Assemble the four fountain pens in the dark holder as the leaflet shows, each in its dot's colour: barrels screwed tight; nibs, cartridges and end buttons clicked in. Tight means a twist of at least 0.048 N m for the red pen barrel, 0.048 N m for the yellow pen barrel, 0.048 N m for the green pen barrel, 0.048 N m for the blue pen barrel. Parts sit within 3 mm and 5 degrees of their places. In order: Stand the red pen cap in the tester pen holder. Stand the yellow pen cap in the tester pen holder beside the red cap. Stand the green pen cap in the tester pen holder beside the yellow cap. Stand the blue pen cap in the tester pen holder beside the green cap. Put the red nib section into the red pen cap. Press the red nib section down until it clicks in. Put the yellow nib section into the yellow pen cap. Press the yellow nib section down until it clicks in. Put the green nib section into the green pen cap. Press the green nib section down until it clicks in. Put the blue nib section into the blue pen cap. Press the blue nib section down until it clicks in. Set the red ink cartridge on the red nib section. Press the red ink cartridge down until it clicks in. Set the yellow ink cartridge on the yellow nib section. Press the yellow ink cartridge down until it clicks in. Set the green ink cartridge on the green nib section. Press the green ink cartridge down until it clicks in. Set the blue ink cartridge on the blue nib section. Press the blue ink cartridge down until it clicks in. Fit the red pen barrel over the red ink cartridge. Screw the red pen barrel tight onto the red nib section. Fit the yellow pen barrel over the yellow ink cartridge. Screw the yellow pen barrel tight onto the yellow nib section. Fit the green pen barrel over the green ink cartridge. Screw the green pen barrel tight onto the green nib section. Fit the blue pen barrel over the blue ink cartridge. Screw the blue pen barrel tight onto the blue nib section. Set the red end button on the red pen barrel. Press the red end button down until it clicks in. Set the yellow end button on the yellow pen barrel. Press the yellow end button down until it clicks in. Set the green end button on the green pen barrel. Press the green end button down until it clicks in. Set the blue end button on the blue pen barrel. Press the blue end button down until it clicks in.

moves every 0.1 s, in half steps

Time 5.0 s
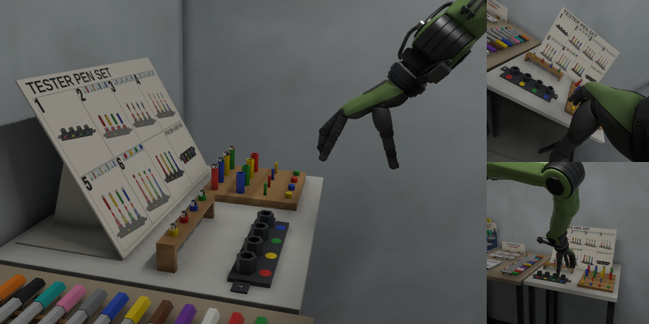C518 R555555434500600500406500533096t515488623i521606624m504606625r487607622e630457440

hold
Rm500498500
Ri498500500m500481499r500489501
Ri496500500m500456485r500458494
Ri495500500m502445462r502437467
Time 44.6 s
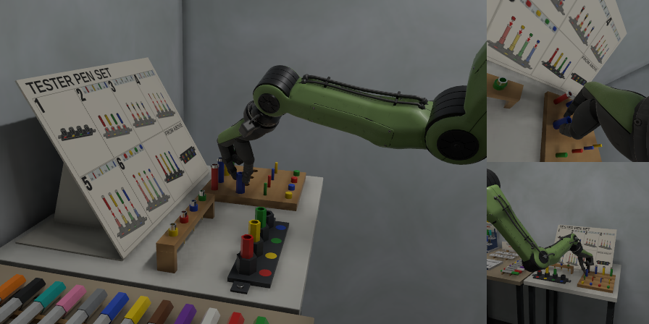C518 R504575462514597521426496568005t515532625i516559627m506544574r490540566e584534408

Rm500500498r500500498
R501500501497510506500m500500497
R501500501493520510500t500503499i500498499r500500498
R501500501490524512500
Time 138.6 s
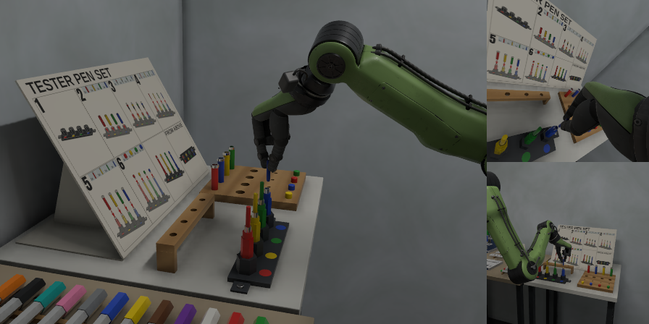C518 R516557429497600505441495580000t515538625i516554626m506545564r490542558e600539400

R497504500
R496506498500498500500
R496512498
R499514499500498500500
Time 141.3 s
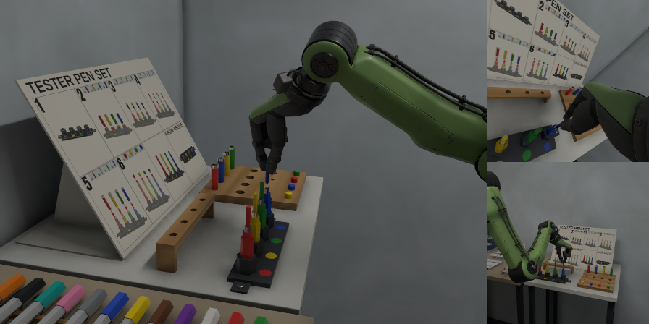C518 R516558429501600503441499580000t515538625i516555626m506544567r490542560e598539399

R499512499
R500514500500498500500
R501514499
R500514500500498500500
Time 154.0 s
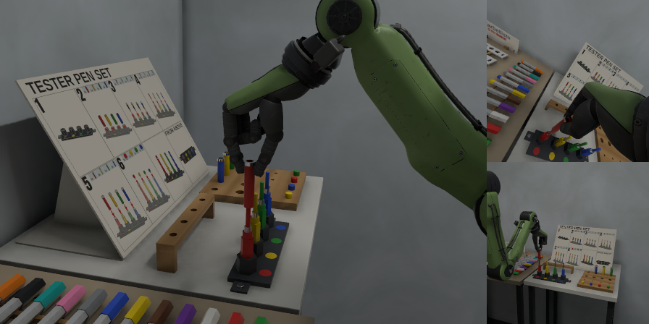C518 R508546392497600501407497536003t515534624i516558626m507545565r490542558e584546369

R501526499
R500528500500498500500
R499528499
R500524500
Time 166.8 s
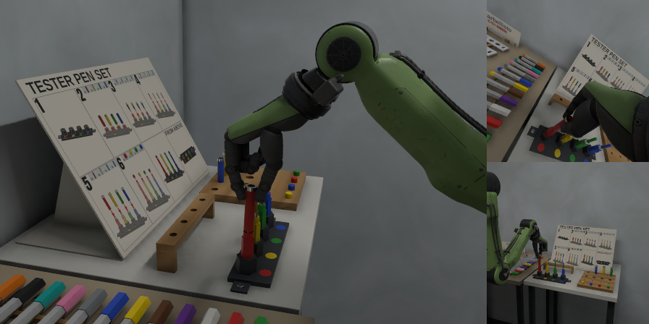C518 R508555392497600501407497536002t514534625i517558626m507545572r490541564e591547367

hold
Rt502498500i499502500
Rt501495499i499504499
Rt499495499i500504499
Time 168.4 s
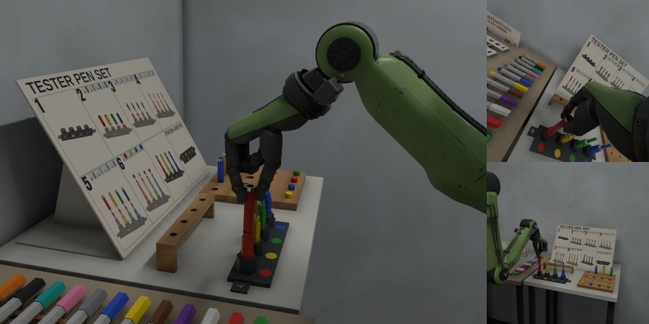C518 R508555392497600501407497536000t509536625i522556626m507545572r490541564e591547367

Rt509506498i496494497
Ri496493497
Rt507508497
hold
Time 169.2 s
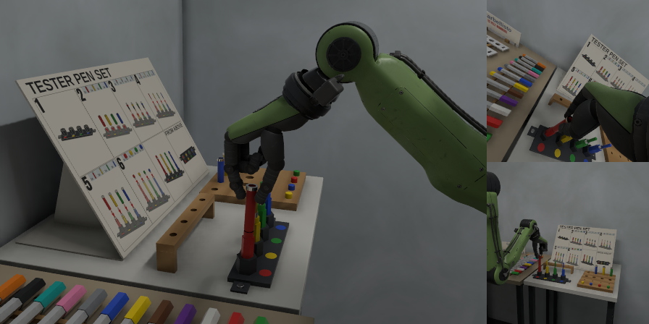C518 R508555392497600501407497536007t517531625i515561626m507545572r490541564e591547367

Rt492499500i508500500
Rt488504500i511497500
Rt489506500i510495500
Rt495507500i504494500
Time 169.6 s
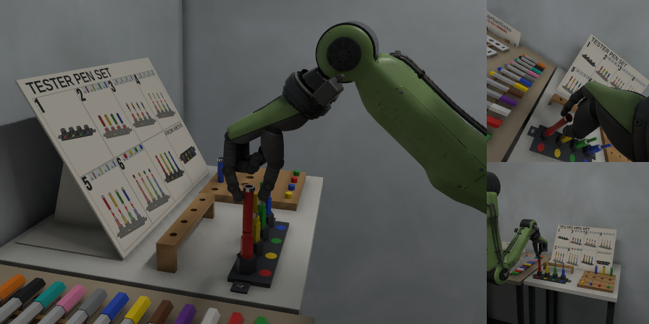C518 R508555392497600501407497536005t505532625i526560626m507545572r490541564e591547367

Rt502508500i498492499
Rt507509499i495491498
Rt508506499
hold
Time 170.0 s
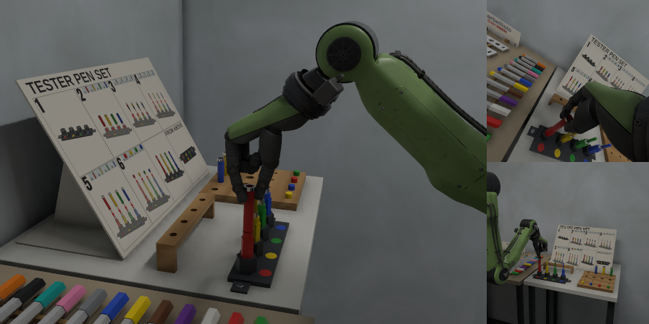C518 R508555392497600501407497536000t507538625i525555626m507545572r490541564e591547367

Rt507504499i497494498
Rt507505498i496494497
Rt507505498i495494497
Rt508506498
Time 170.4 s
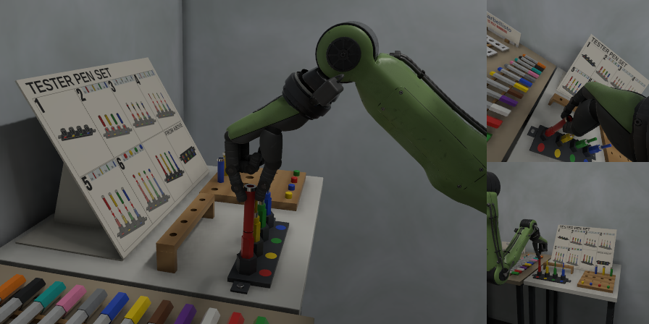C518 R508555392497600501407497536000t510536625i522556626m507545572r490541564e591547367

Rt508507498i496493498
Rt508508498
Ri498492497
Rt503500499i498500499
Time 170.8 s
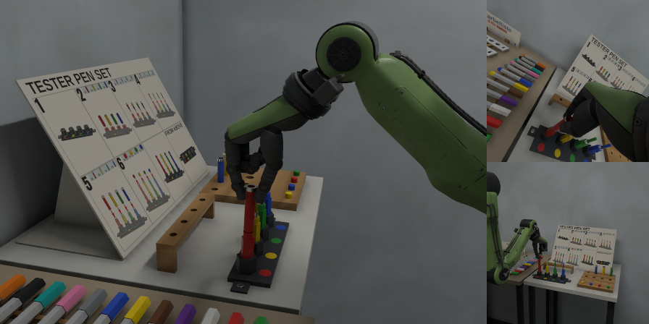C518 R508555392497600501407497536002t516534625i517558627m507545572r490541564e591547367

Rt502497499i499503499
Rt501496500i499504500
Rt499496500i501503500
R500500500t493498500i505502500
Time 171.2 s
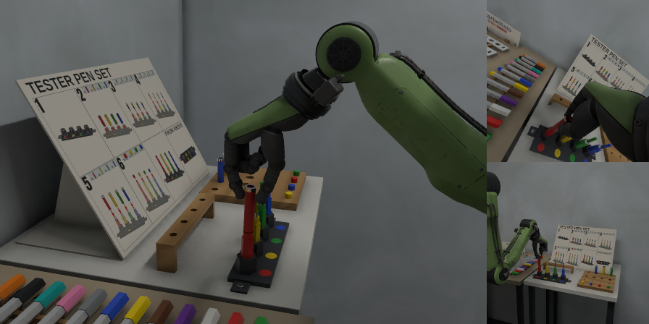C518 R508555392497600501407497536008t517530625i516562626m507545572r490541564e591547367

Rt489502500i510498500
Rt488505500i511495500
Rt493506500i507494500
Rt499508499i500493499
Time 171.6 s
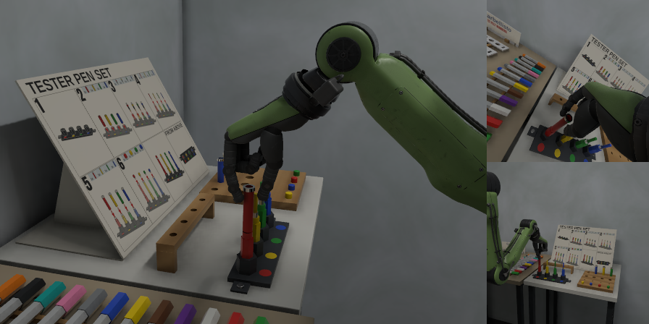C518 R508556392497600501407497536003t505533625i528558626m507545572r490541564e591547367

Rt505509499i496491498
Rt507509499i495491498
Rt507505500i496495499
Rt507504499i497495498
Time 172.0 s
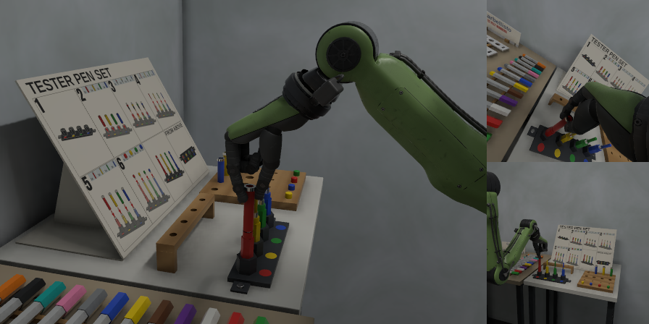C518 R508555392497600501407497536000t507538625i524554626m507545572r490541564e591547367

Rt508504499i497495498
Rt508505498i497495497
Rt508506498i496495497
Rt509506498i496494497
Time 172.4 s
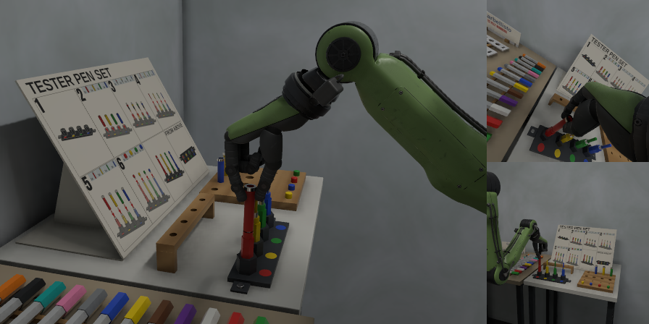C518 R508556392497600501407497536000t510536625i521557626m507545572r490541564e591547367

Rt508507498i496493498
Rt507508498
hold
Rt502498500i499501500
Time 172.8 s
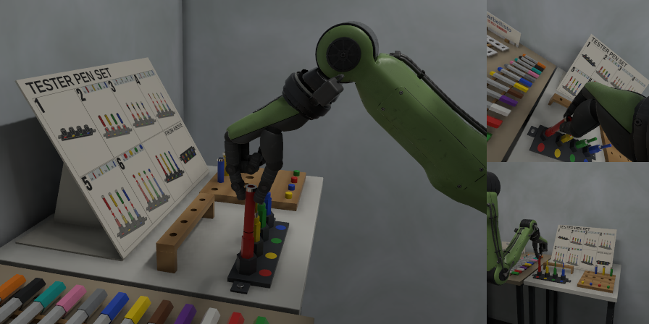C518 R508555392497600501407497536002t516534625i516558626m507545572r490541564e591547367

Rt502495500i499504500
Rt500495499
Rt496497499i503503499
Rt490501500i508500500
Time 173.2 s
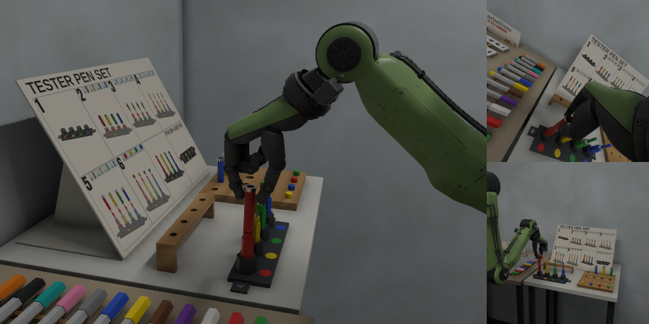C518 R508555392497600501407497536009t516529624i516562626m507545572r490541564e591547367

Rt488504500i511497500
Rt491506500i509494500
Rt497507500i503493499
Rt503508499i497492498
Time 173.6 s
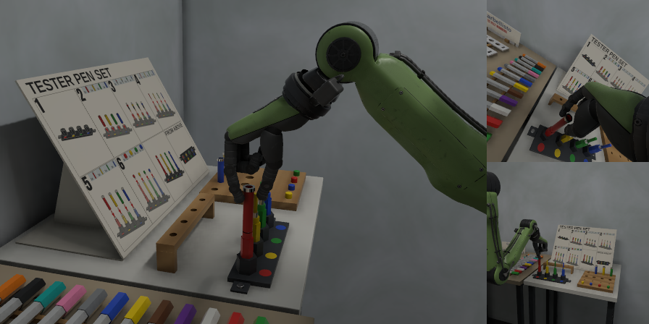C518 R508556392497600501407497536001t505535625i527557626m507545572r490541564e591547367

Rt507509499i495491498
Rt507506500i496494499
Rt507505500
Rt507505499i497495498
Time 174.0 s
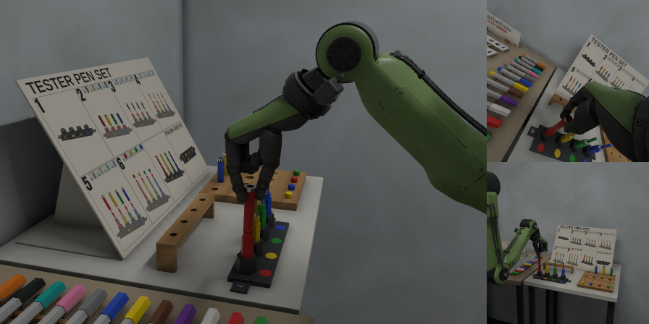C518 R508555392497600502407497536000t507537625i524555627m507545572r490541564e591547367

Rt508505498i497494497
Rt508505498i496494497
Rt509506498i496493497
Ri496493497
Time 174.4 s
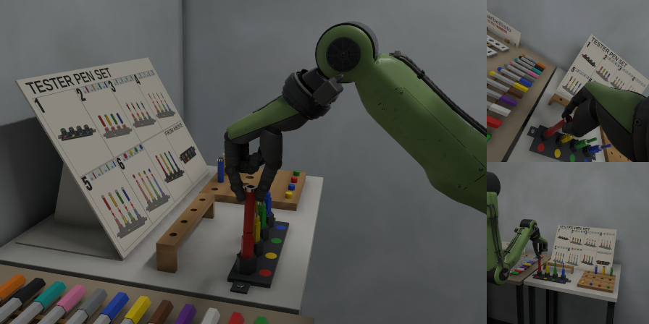C518 R508555392497600501407497536001t511535625i520557626m507545572r490541564e591547367

Rt508508497i497492497
hold
Rt503500500i499501500
Rt501497500i499504500
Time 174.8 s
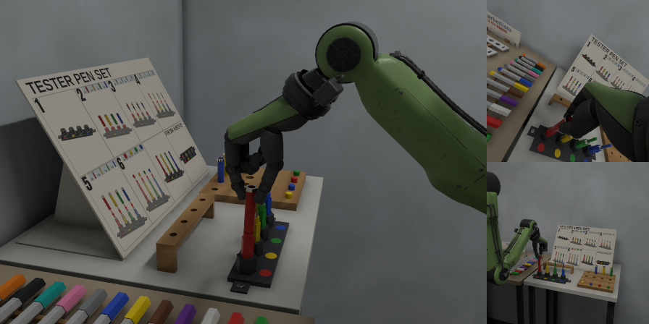C518 R508556392497600501407497536003t517533625i516558626m507545572r490541564e592547367

Rt500496500i499505500
Rt497497500i501503500
Rt492499500i506501500
Rt489503500i511497500
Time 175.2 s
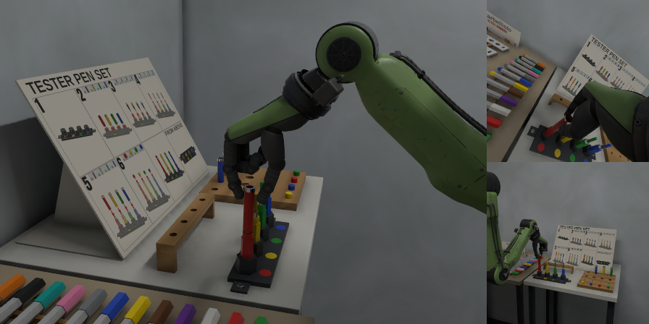C518 R508556392497600501407497536009t514530625i518562626m507545572r490541564e592547367

Rt489505500i511495500
Rt495506500i506494500
Rt501508499i499493499
Rt506509499i495491498
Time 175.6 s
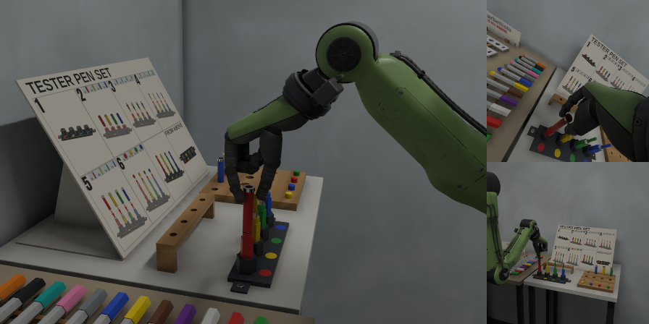C518 R508555392497600501407497536000t505536625i527556626m507545572r490541564e591547367

Rt507509499i495491498
Rt507505499i497494498
Rt507504499i497495498
hold
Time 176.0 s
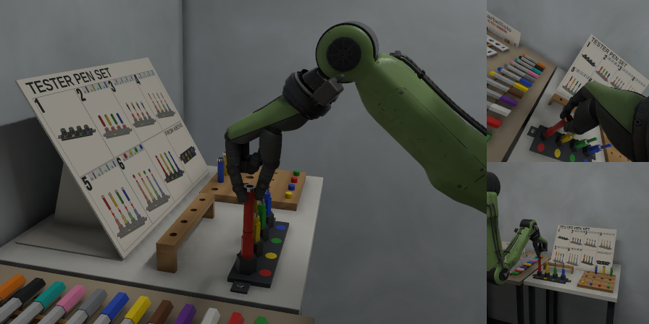C518 R508555392497600501407497536000t508537625i524555626m507545572r490541564e591547367

Rt508505498i496495497
Rt508506498i496494497
Rt508506497i495493497
Rt507507498
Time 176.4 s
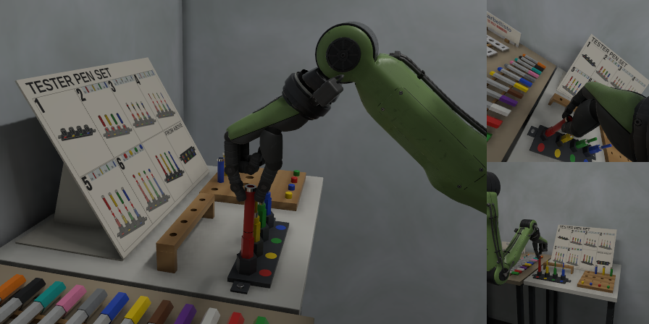C518 R508556392497600501407497536001t512535625i519557626m507545572r490541564e591547367

Rt507508498i498492498
hold
Rt502498500i499502500
Rt501495500i499505500
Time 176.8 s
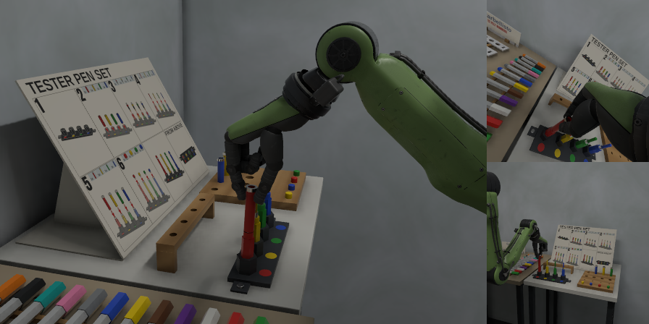C518 R508555392497600501407497536003t517533625i516558626m507545572r490541564e591547367

Rt499496499
Rt495498500i504503500
Rt489501500i509499500
Rt488505500i512496500
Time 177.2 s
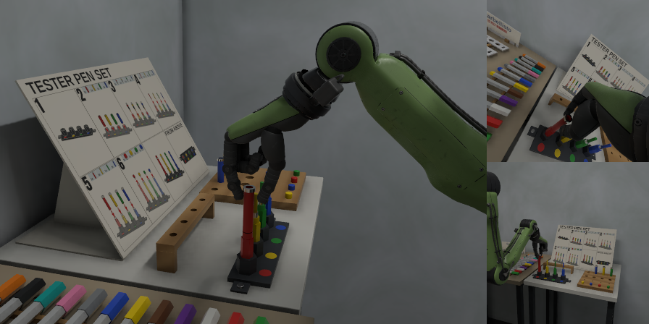C518 R508555392497600501407497536009t512530625i520562626m507545572r490541564e591547367

R500502500t492506500i508494500
Rt499507500i502493499
Rt505509499i497491498
Rt507509498i495491497
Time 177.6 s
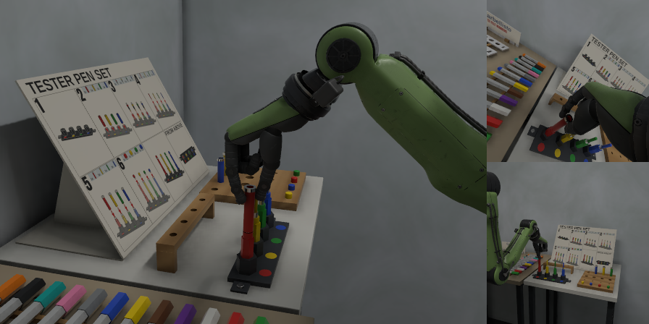C518 R508556393497600501407497536000t506537625i526554626m507545572r490541564e592547367

Rt507505499i496494498
hold
Rt507504499i497495498
Rt507505499i496495498
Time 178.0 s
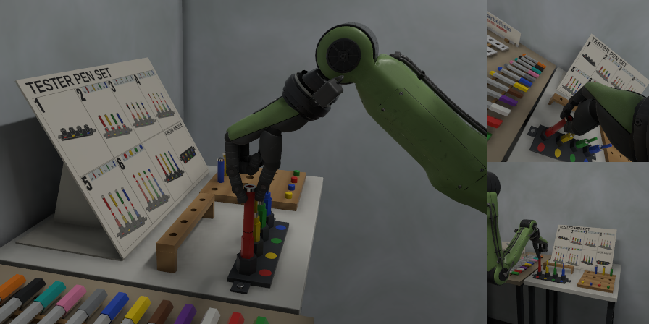C518 R508556392497600501407497536000t508537625i524555626m507545572r490541564e592547367

Rt508505498i495495497
Rt508506498
Rt508507498i496493498
Rt508508498
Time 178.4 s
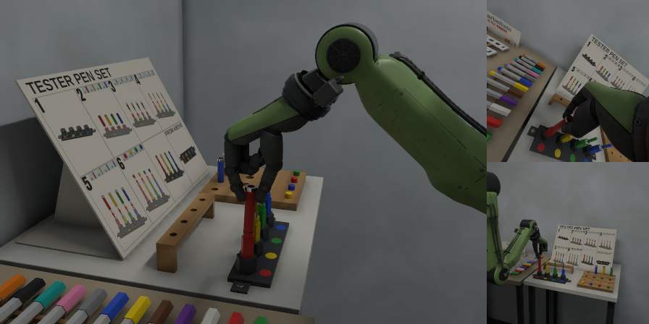C518 R508556392497600501407497536002t513534625i518558626m507545572r490541564e592547367

hold
Rt502499500i499501500
Rt501496499i499504499
Rt500496499i499504499
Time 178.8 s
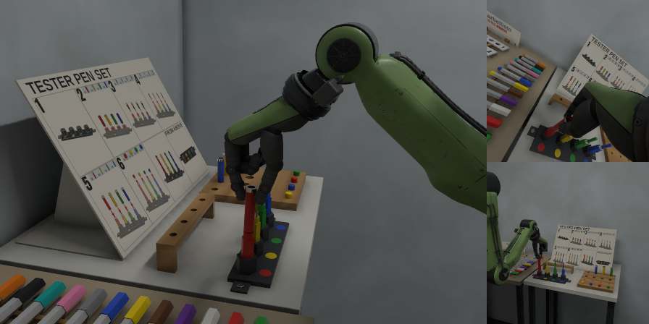C518 R508556392497600501407497536005t517532625i515560626m507545572r490541564e592547367

Rt497497500i502503500
Rt492500500i508500500
Rt488503500i511497500
Rt489505500i510495500
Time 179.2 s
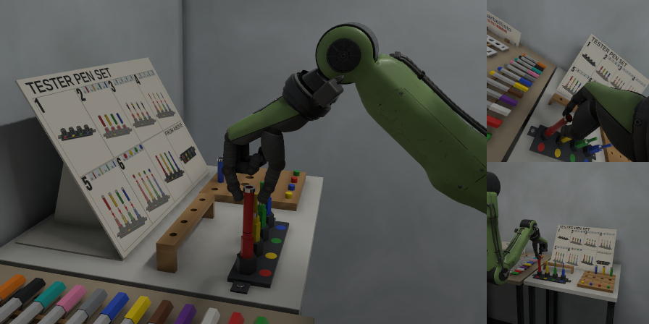C518 R508556392497600501407497536007t509531625i523561626m507545572r490541564e592547367

Rt495506500i504494500
Rt502508500i498492499
Rt507510499i495490498
Rt508506499i496493498
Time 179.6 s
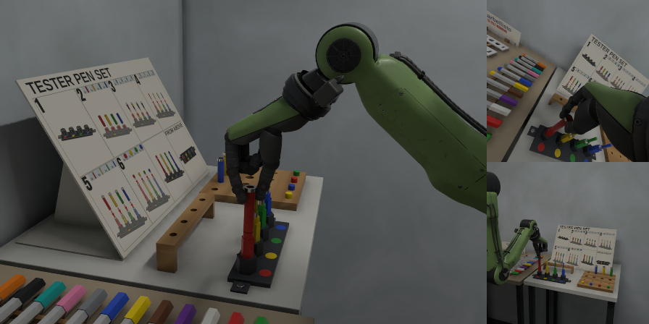C518 R508556393497600501407497536000t506538625i525554626m507545572r490541564e592547367

hold
Rt507504499i497495498
Rt507505499i496495498
Rt508506498i496495497
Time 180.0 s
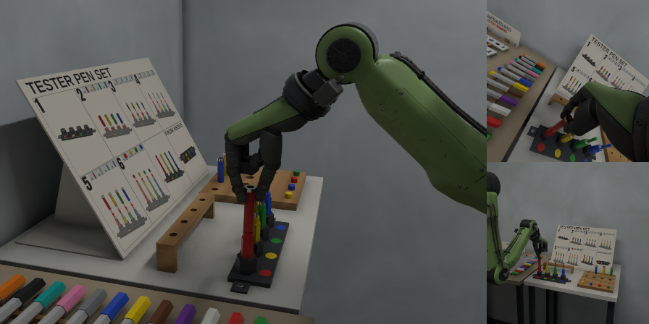C518 R508556392497600501407497536000t508536625i523556626m507545572r490541564e592547367

Rt509506498i496494497
Ri496493497
Rt508508497
hold
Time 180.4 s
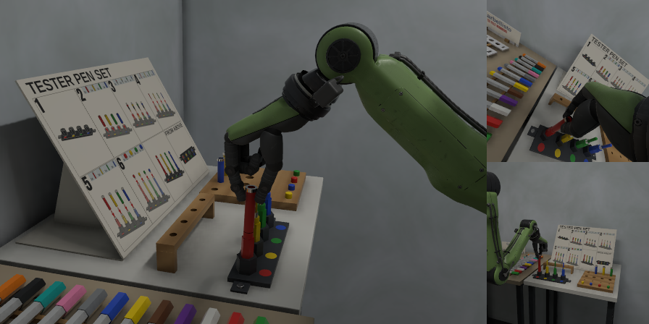C518 R508556392497600501407497536003t514534625i517558626m507545572r490541564e592547367

Rt503500500i498500500
Rt501497500i498503500
Rt501496500i498505500
Rt499497500i500504500
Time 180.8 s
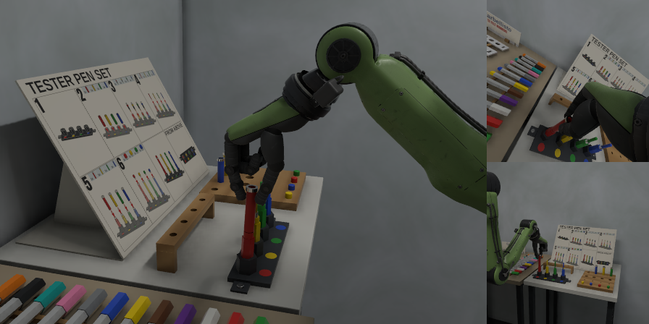C518 R508556392497600501407497536006t517531625i515561626m507545572r490541564e592547367

Rt494499500i505502500
Rt489502500i510498500
Rt488505500i511495500
Rt493506500i507494500
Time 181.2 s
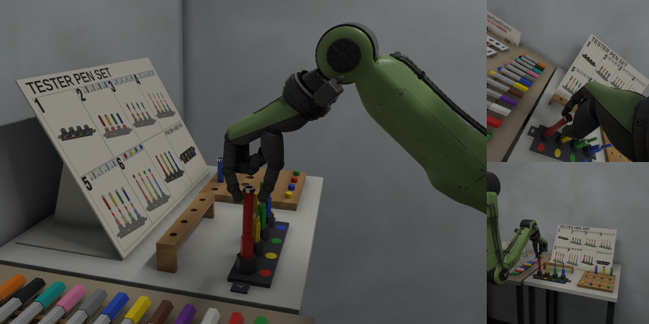C518 R508556392497600501407497536006t507532625i525561626m507545572r490541564e592547367

Rt500507499i501493499
Rt505509499i496491498
Rt507509499i495491498
Rt507505499i496494498
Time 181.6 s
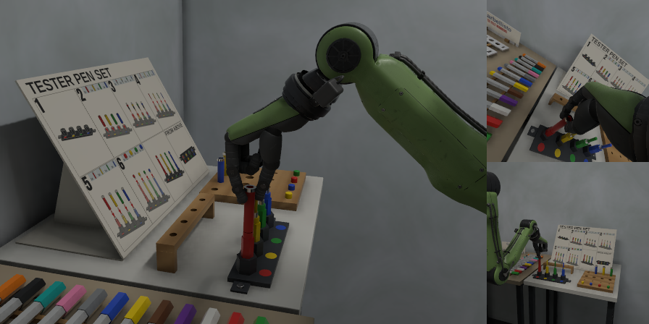C518 R508556393497600501407497536000t506538625i525554626m507545572r490541564e592547367

Rt507504499
Rt508504499i497495498
Rt508505498i497494497
Rt508506498i496494497
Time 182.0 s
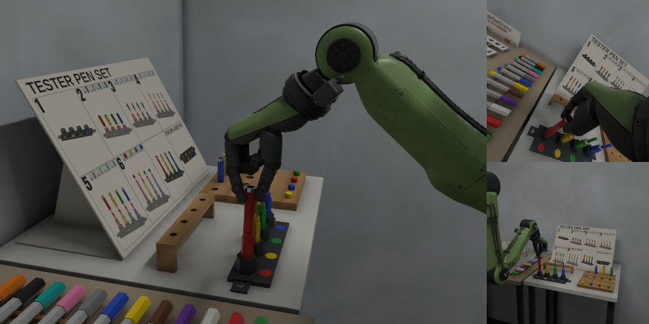C518 R508556392497600501407497536000t510536625i522556626m507545572r490541564e592547367

Rt508507498i496494497
Rt507508498i496493498
Rt507508498
hold
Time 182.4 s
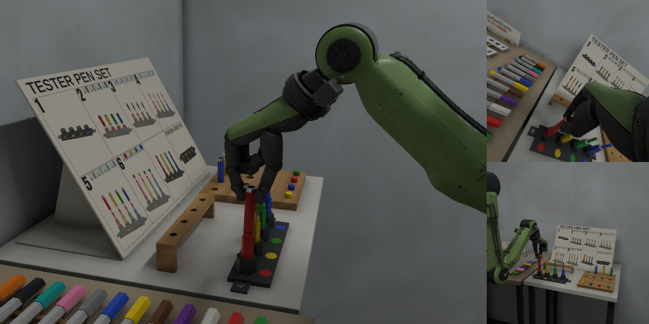C518 R508556392497600501407497536002t515534625i517558627m507545572r490541564e592547367

Rt502498500i499501500
Rt501495499i499504499
Rt500495499
Rt496497500i503503500
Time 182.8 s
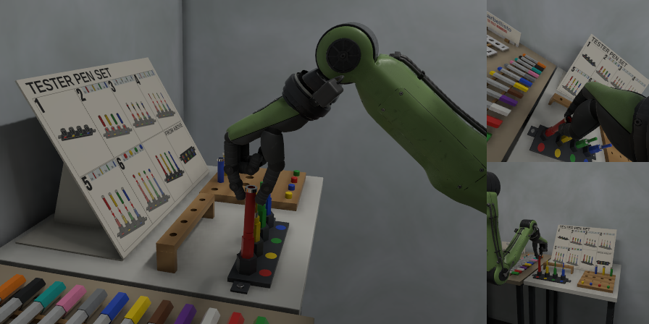C518 R508556392497600501407497536008t517530624i515561626m507545572r490541564e592547367

Rt490501500i508500500
Rt487504500i511496500
Rt491506500i509494500
Rt497507500i503494500
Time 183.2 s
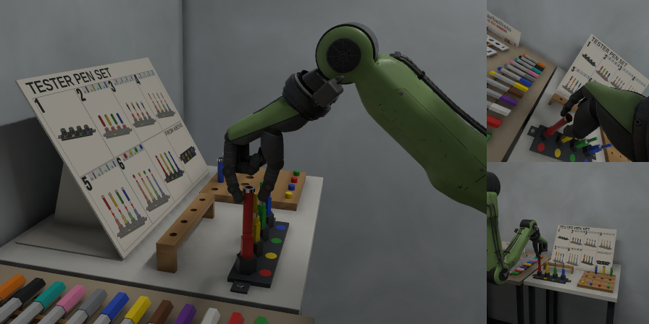C518 R508556392497600501407497536004t505532625i527559626m507545572r490541564e592547367

Rt504509499i498492498
Rt507509499i495491498
Rt508505499i496494498
hold
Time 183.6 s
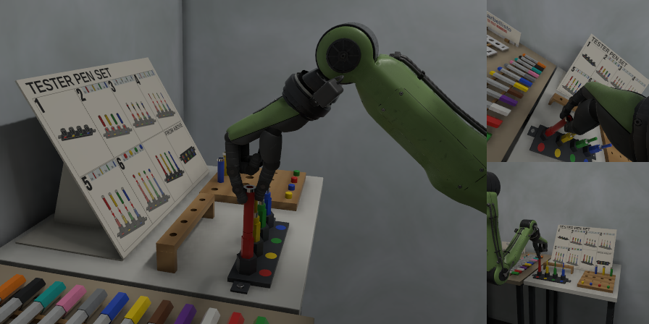C518 R508556393497600501407497536000t507538625i525554626m507545572r490541564e592547367

Ri497495498
Rt507505499i496495498
Rt508505498
Rt508506498i496494497
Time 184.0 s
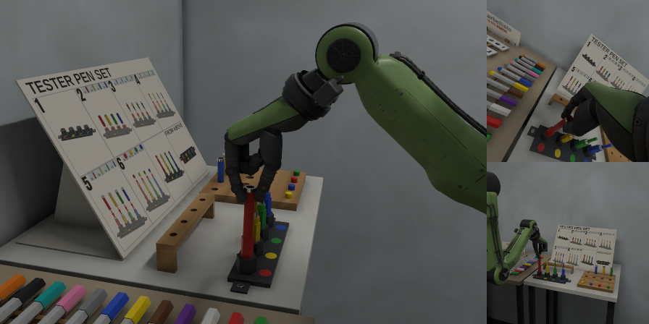C518 R508556392497600501407497536000t510536625i522557626m507545572r490541564e592547367

Rt508507497i496493497
hold
Rt506509498
Rt503500500i499501500
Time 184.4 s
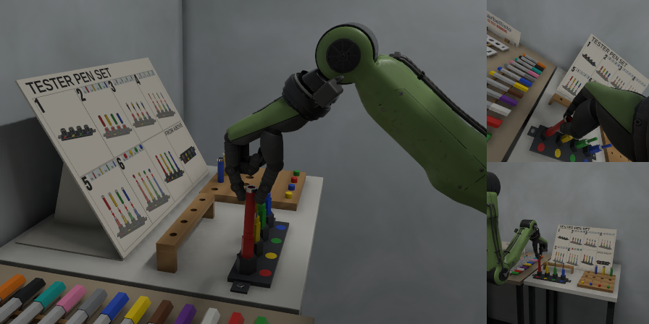C518 R508556392497600501407497536003t516533625i517558626m507545572r490541564e592547367

Rt502497500i499504500
Rt501496500i499505500
Rt498497500i501503500
Rt492499500i506501500
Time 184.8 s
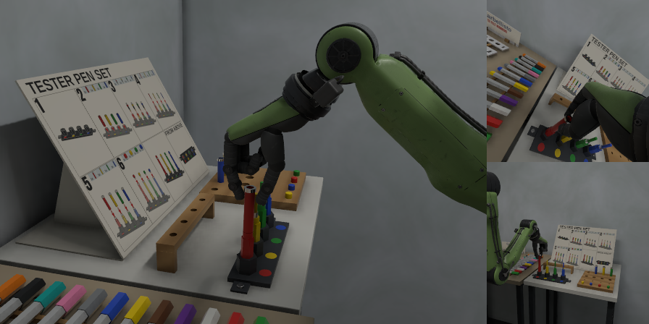C518 R508556392497600501407497536009t517530625i516562626m507545572r490541564e592547367

Rt488503500i510497500
Rt488505500i510495500
Rt494506500i505494500
Rt502508499i500493499
